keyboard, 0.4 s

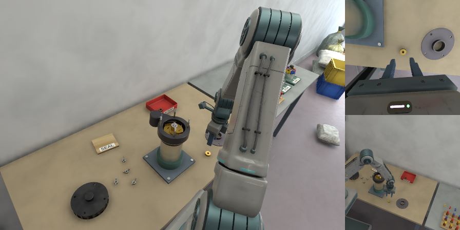R 240 645 602, 0 100 -1, 56 1 83, 38. Base. Camera 1529, 7 65 76, 100 -10 0

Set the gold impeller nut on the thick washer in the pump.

> d2 f49 q2
